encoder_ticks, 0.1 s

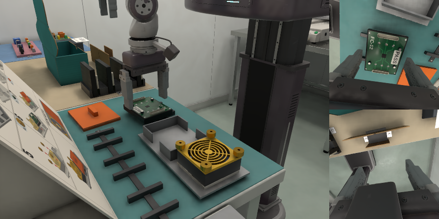R joints 43 9 44 91 0 35 -43, 322 -434 1059, 0 0 -100, 0 -100 0, 94. L joints -18 41 40 81 -1 18 -66, 426 70 904, 0 0 -100, 100 9 0, 94. Torso joints 839. Base. Camera 698 618 1173, -46 -77 -45, -85 52 -2
2538,2153,2554,3089,2048,2445,1558,94,1844,2511,2506,2970,2042,2253,1295,94,839,0,0,2048

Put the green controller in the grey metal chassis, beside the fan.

2538,2152,2554,3089,2048,2445,1558,94,1844,2547,2512,2947,2040,2230,1296,94,839,0,0,2048
